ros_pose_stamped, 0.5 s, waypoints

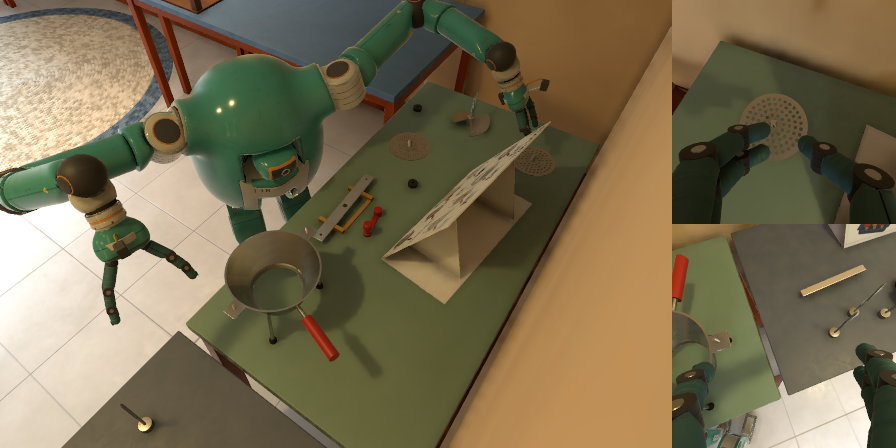R 496 -335 249, 51 11 -85, 21 -98 0, 126, tips 0 -75 146, 12 74 147, -12 74 147. L 314 692 127, 37 40 -84, 74 -67 0, 25, tips 0 22 145, 12 -21 147, -12 -21 147. Base. Camera 1023 -183 967, -58 23 -78, 40 92 -2
right_pose: {position: {x: 0.4965, y: -0.3345, z: 0.2487}, orientation: {x: -0.957, y: -0.103, z: -0.270, w: 0.027}}
right_gripper: {position: 0.1261}
right_thumb: {thumb_x: 0.0000, thumb_y: -0.0750, thumb_z: 0.1456}
right_index: {index_x: 0.0115, index_y: 0.0737, index_z: 0.1467}
right_middle: {middle_x: -0.0115, middle_y: 0.0737, middle_z: 0.1467}
left_pose: {position: {x: 0.3145, y: 0.6925, z: 0.1275}, orientation: {x: -0.876, y: -0.391, z: -0.259, w: 0.114}}
left_gripper: {position: 0.0251}
left_thumb: {thumb_x: 0.0000, thumb_y: 0.0216, thumb_z: 0.1453}
left_index: {index_x: 0.0115, index_y: -0.0206, index_z: 0.1469}
left_middle: {middle_x: -0.0115, middle_y: -0.0206, middle_z: 0.1469}
base: {forward: 0.0000, left: 0.0000, turn_left: 0.000}

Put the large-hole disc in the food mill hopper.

right_pose: {position: {x: 0.4966, y: -0.3346, z: 0.2484}, orientation: {x: -0.957, y: -0.103, z: -0.270, w: 0.027}}
right_thumb: {thumb_x: 0.0000, thumb_y: -0.0749, thumb_z: 0.1456}
right_index: {index_x: 0.0115, index_y: 0.0736, index_z: 0.1468}
right_middle: {middle_x: -0.0115, middle_y: 0.0736, middle_z: 0.1468}
left_pose: {position: {x: 0.3245, y: 0.7261, z: 0.0780}, orientation: {x: -0.884, y: -0.394, z: -0.232, w: 0.101}}
left_gripper: {position: 0.0250}
left_thumb: {thumb_x: 0.0000, thumb_y: 0.0214, thumb_z: 0.1460}
left_index: {index_x: 0.0115, index_y: -0.0212, index_z: 0.1468}
left_middle: {middle_x: -0.0115, middle_y: -0.0212, middle_z: 0.1468}
